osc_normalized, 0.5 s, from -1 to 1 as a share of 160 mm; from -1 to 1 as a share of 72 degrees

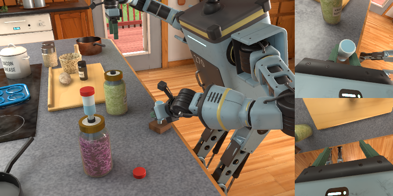R 448 -277 263, 0 -1 -100, 1 -100 1, 94. L 384 169 60, 19 -80 -58, -97 -22 -1, 31. Base. Camera 668 1030 592, -24 -86 -46, -96 29 -3

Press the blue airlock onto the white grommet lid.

[0.000, 0.000, 0.000, 0.000, 0.000, 0.000, -0.71, 0.091, -0.103, 0.396, -0.003, 0.005, 0.029, 1.00, 0.000, 0.000, 0.000]
